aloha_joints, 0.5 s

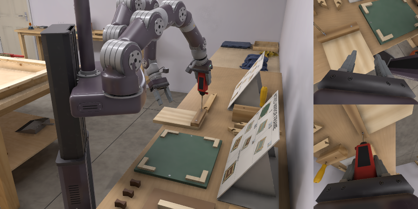R joints -47 59 10 62 -1 25 3, 485 261 206, 29 29 -91, -71 71 0, 46. L joints 51 37 51 100 73 38 -11, 286 258 108, 28 -59 -76, -90 -43 -1, 54. Torso joints 887. Base. Camera 35 -1044 659, 14 91 -39, 99 -16 0
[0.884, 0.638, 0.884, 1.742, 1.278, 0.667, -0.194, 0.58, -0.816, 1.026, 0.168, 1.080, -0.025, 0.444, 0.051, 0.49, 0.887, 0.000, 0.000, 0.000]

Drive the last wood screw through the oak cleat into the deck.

[0.883, 0.639, 0.882, 1.741, 1.276, 0.668, -0.190, 0.58, -0.817, 1.042, 0.170, 1.071, -0.038, 0.441, 0.066, 0.38, 0.887, 0.000, 0.000, 0.000]
